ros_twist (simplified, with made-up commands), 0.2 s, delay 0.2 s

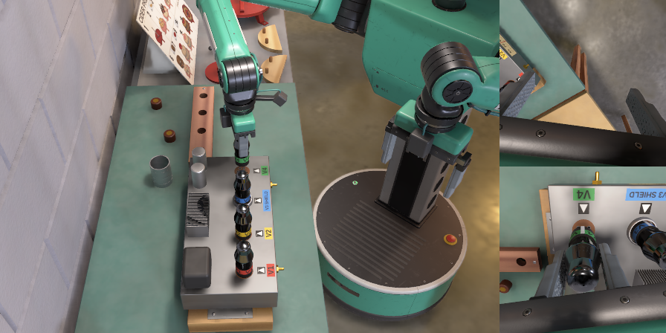R 579 -206 201, -1 0 -100, 59 81 0, 38. L 590 220 422, 0 0 -100, 0 100 0, 110. Base. Camera 1235 416 1094, -51 -46 -73, -67 75 -1

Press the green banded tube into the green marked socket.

right_twist: {linear: {x: 0.000, y: -0.001, z: -0.042}, angular: {x: 0.00, y: 0.00, z: 0.00}}
right_gripper: {position: 0.028}
left_twist: {linear: {x: 0.000, y: 0.000, z: 0.000}, angular: {x: 0.00, y: 0.00, z: 0.00}}
left_gripper: {position: 0.110}
cmd_vel: {linear: {x: 0.000, y: 0.000}, angular: {z: 0.00}}
